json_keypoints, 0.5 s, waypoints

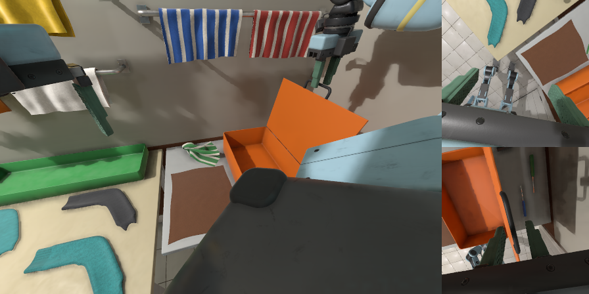R 198 -635 1161, -8 -9 -99, -63 -76 12, 32. L 428 -61 1178, 0 0 -100, 0 -100 0, 110. Base. Head -54 40. Camera 171 -69 1299, 45 -62 -64, -81 -58 0
{"right": {"points": [207.5, -624.3, 1280.1, 214.1, -614.9, 1157.8, 181.1, -654.8, 1164.1]}, "left": {"points": [427.8, -60.8, 1297.6, 428.0, -125.8, 1177.6, 427.8, 4.2, 1177.6]}, "base": [0.0, 0.0, 0.000], "head": [-0.948, 0.700]}

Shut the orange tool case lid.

{"right": {"points": [207.2, -624.9, 1272.7, 213.8, -615.5, 1150.4, 180.8, -655.4, 1156.7]}, "left": {"points": [427.9, -60.7, 1297.6, 428.0, -125.7, 1177.6, 427.8, 4.3, 1177.5]}, "base": [-0.1, 0.0, 0.000]}
